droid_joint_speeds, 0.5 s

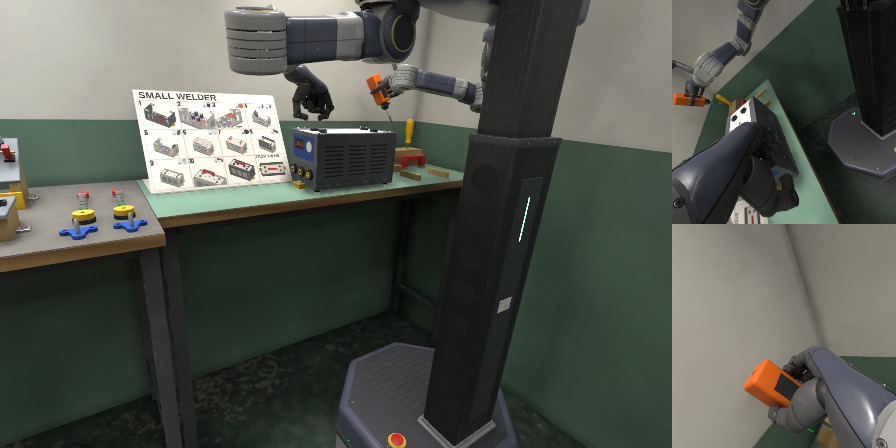R joints 44 70 -89 111 -11 -93 143, 600 -213 1125, 90 13 -41, 27 -91 31, 36, tips 14 18 124, 20 69 126, 4 69 125, -12 69 121, -28 68 109. L joints 95 82 -80 119 121 -87 -64, 283 258 1031, 0 0 -100, 0 100 0, 16, tips 17 -25 106, 17 -69 107, 7 -43 74, -10 -41 66, -21 -39 60. Torso joints 599. Base. Camera -561 747 1104, 78 -53 -34, -55 -83 5

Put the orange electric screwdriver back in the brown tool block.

[0.13, -0.45, 0.13, -0.22, -0.59, 0.12, 0.35, 0.78, 0.000, 0.000, 0.000, 0.000, 0.000, 0.000, 0.000, 0.000, 0.000, 0.000, 0.000, 0.000, 0.000, 0.000, 0.000, 0.00, 0.00, 0.00, 0.00, 0.00, 0.00, 0.00, 0.83, 0.000, 0.000, 0.000, 0.000, 0.000, 0.000, 0.000, 0.000, 0.000, 0.000, 0.000, 0.000, 0.000, 0.000, 0.000, 0.001, 0.000, 0.000, 0.000]
